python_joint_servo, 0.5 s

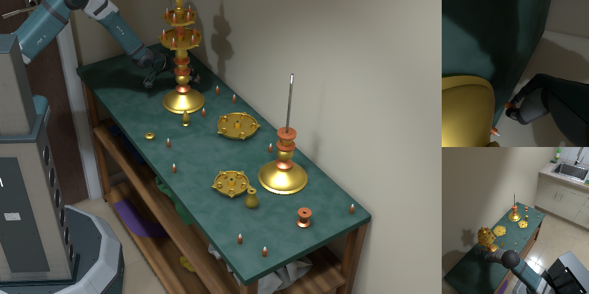R joints 60 44 107 -32 -78, 360 -590 39, -20 -84 -50, 98 -14 -14, 0, tips 15 36 124, 16 58 125, 7 44 66. Torso joints 485. Base. Camera -1465 -599 1253, 76 -3 -65, -4 -100 0
arm.servo_j([1.055, 0.770, 1.865, -0.553, -1.355])
arm.gripper.move(0.000)
arm.move_thumb(0.015, 0.036, 0.124)
arm.move_index(0.016, 0.058, 0.125)
arm.move_middle(0.007, 0.044, 0.066)
torso.move(0.485)
base.move(0.000, 0.000, 0.000)

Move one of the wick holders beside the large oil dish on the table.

arm.servo_j([1.061, 0.497, 2.235, -0.627, -1.347])
arm.move_thumb(0.017, 0.050, 0.119)
arm.move_index(0.018, 0.044, 0.120)
arm.move_middle(0.007, 0.044, 0.063)
